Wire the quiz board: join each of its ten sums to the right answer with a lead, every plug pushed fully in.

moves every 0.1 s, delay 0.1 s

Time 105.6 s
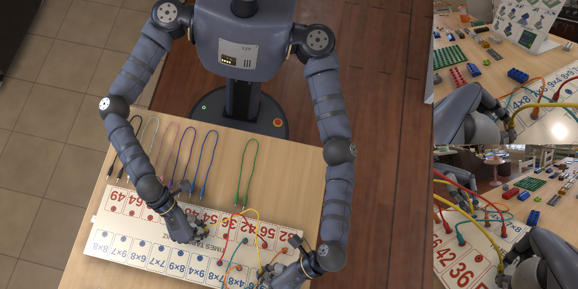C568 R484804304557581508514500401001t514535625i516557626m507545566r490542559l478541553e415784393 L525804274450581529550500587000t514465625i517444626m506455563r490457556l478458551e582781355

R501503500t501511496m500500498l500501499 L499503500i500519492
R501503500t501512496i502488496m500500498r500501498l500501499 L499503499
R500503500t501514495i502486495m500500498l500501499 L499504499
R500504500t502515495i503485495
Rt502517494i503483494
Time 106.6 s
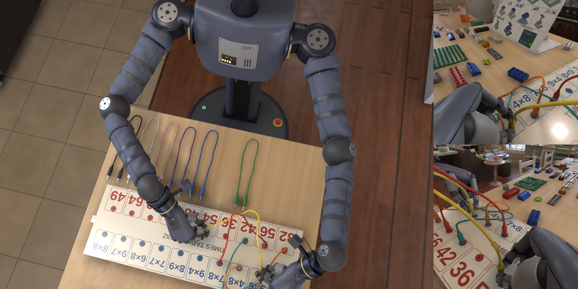C568 R484805304558581508514499401000t514537624i516557626m507545563r490543556l478542551e415785393 L525804274450581529550500587000t511463624i524446626m506455563r490457555l478458551e582781355

R500506499 L498507499
R500505499 L498508499
R499506499 L498510499
R500507499 L499511499
R500507499 L499511499
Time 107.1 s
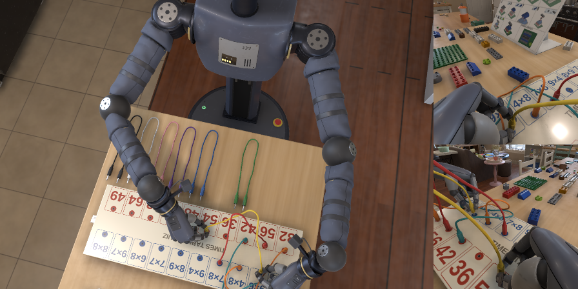C568 R484806304558581508514499401000t514537624i516557626m507545563r490543556l479542551e415786393 L525805274449581529550500587000t511463624i524446626m506455563r490457555l478458551e582782355

R500507499
hold
hold
hold
hold
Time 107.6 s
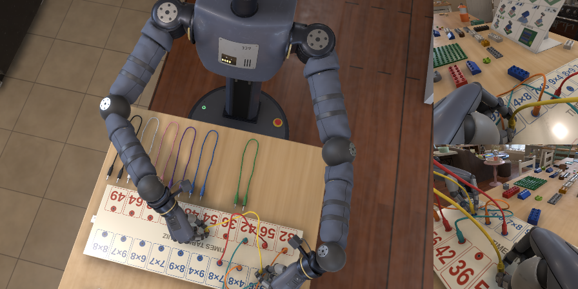C568 R484806304558581507514499401000t514537624i516557626m507545563r490543556l479542551e415786393 L525806274450581529550500587000t511462624i524445626m506455563r490456555l478458550e582782355

hold
R500503499t502515495i503484494 L499503500
R501500499500500500500t500506498i501493498 L500500500500500500500t505487496i495515494m500500502r500501502l501500501
Rt500499500i500501500 L499500501t505497499i494505497m500501506r500501504l501501503
R501500500501500499500t500499500i499502500 L498500502500499501500t504505501i494496499m500503508r500504507l501502507
Rt500498500i499503500 Lt505506501i498493499m500501509r500502506l500502505
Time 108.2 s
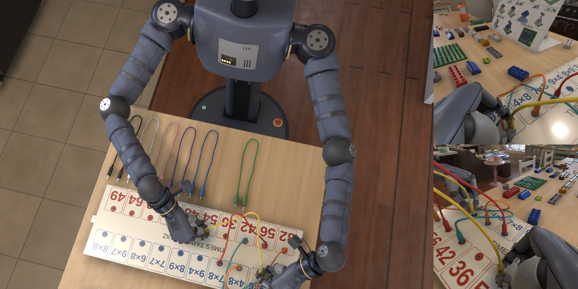C568 R484806304558581507514499401001t514535624i516558626m507545563r490543556l479542551e415786393 L525806274450582529550500586000t511463624i519444627m506456565r490457556l478459552e582782355

Rt500497500i499504500 Lt504505500i498493499r500501505l500501504
R501499500t501495500i500505499m500499504r500500503l500499503 L500502501500500501500m500500502r500501505l500500504
Ri500503499r500499504 Lt500501500i499499500m500500501r500501505l500500504
Rt501499500m500499508r500498507l501498506 Lr500500506l501500504
Rm500500505l500499504 L500501500r500500506l501500501
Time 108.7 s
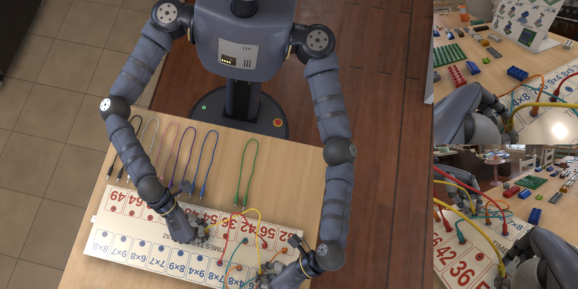C568 R485806304558581508514500401009t514530624i515563626m507544566r490542558l478541553e415786393 L525806274450581529550500587008t516469624i516436625m506457574r490460564l478461559e583783355

Rt500505500i500495500m499500507r500499506l500499505 Lt499494500i500505500r500501502
Lr500501500l500500499
Rt500504500i500495500 Lt500494500i501505500
Rt501504500i501495500 Lt500495500i501505500l500500499
Rt501499500i501494500 Lt501488496i502511496m500500499r500500499l500500498
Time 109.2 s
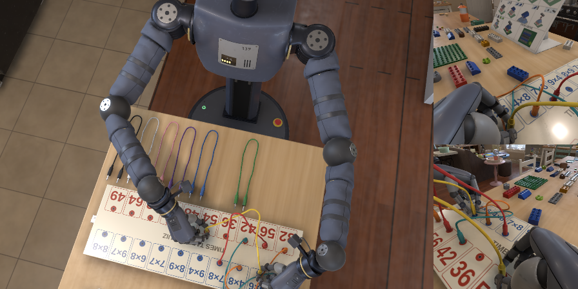C568 R485806304558581508514500401003t515534624i516559626m506543574r490540566l478539559e415786393 L525806274450581529550500587001t515465625i516440626m506457574r490460566l479461560e583783355

Rt501510497i502489496m500500499r500500499l501500499 Lt503476490i504524490m500500497r500500497l500500497
Rt502522491i504479490m500500497r500500497l501500497 Lt504467484i506532483
Rt504532485i506473484 Li506531484m500500497r500500497l501500497
R500502500t504531486i506473486m500500497r500500497l500500497 L499502501t504469485m500500497r500500497
R499505500m500500497r500500497l500500498 L499505501m500500497l501499498
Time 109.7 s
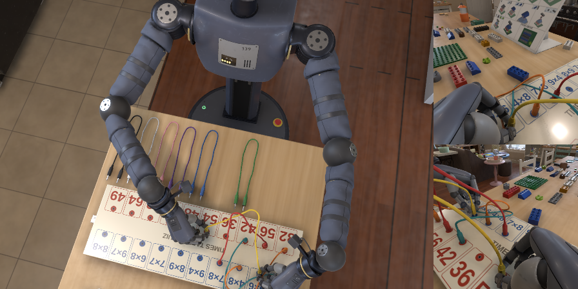C568 R485806304558581508514500401000t515535624i516556625m506544572r490540564l479539557e415786393 L525806274449581529550500587000t515462624i516442625m507457571r490459562l479461557e583783355

R499508500m500500497l500501498 L499508501m500500497r499500497l500500498
R499510500i506472486m500500497r500500497l501501498 L499511500
R499513500 L499514500m500500497r500499497l500500498
R499515499t503529487m500500497r499500497l500501498 L499516500
R499517499 L499519500m500500497r500499498l500499498
